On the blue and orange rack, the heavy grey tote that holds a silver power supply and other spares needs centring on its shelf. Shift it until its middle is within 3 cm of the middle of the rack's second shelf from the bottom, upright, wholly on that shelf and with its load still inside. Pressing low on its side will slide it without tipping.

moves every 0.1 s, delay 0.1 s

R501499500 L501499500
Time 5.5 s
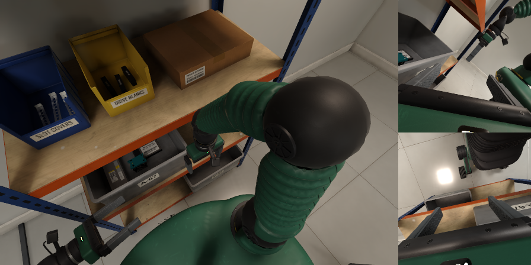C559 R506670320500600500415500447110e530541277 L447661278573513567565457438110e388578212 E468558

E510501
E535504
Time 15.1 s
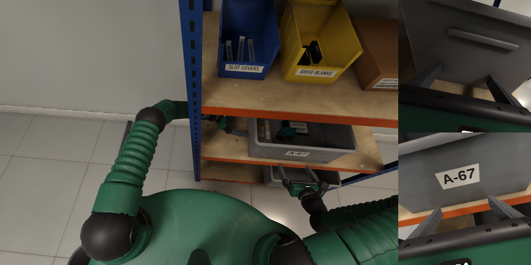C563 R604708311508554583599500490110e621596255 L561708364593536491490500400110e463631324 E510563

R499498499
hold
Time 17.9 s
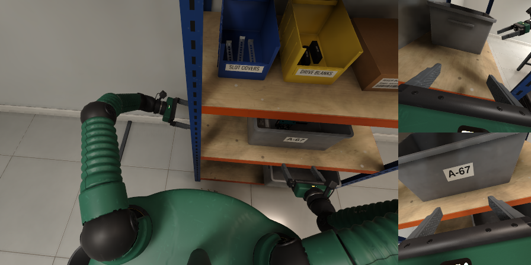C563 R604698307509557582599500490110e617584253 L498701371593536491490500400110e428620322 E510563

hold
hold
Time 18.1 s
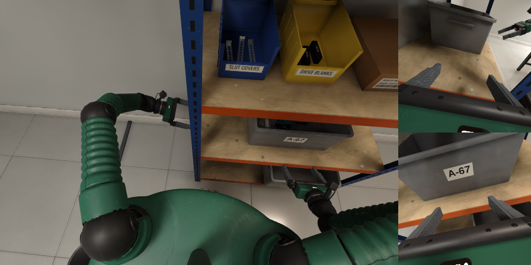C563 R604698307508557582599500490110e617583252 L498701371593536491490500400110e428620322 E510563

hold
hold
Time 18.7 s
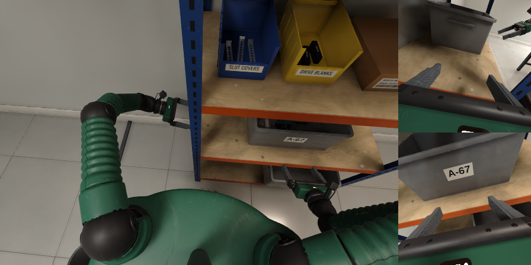C563 R604698307508557582599500490110e617584252 L498701371593536491490500400110e428620322 E510563

done
